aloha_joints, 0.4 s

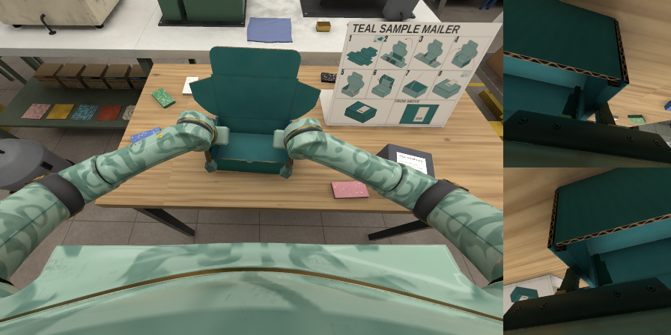R joints 41 29 -63 114 48 -110 -74, 474 -119 898, 58 -4 -82, 10 100 2, 26. L joints 44 30 -64 110 48 -99 -88, 496 114 892, 56 -4 -82, 7 100 0, 26. Torso joints 371. Base. Head 0 62. Camera 120 0 1388, 47 0 -88, 0 -100 0
[0.774, 0.530, -1.121, 1.921, 0.840, -1.723, -1.534, 0.24, 0.718, 0.504, -1.103, 1.997, 0.833, -1.924, -1.283, 0.23, 0.371, 0.000, 0.000, 0.000, -0.002, 1.081]

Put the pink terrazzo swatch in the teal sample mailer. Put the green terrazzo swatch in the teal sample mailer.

[0.770, 0.556, -1.068, 2.122, 0.995, -1.982, -1.366, 0.24, 0.684, 0.486, -1.017, 2.192, 1.027, -2.251, -1.093, 0.23, 0.371, 0.000, 0.000, 0.000, -0.004, 1.080]
